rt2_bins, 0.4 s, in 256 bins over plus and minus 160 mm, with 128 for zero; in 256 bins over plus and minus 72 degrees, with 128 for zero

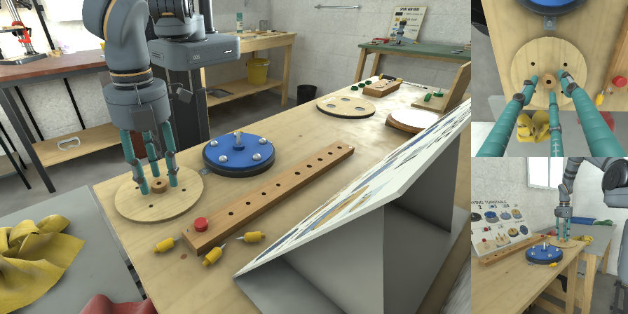R 483 -341 897, 0 0 -100, 72 69 0, 51. Base. Camera 911 -472 1213, -66 52 -54, 63 77 -3

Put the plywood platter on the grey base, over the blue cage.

0 129 128 120 128 127 128 208 128 128 128
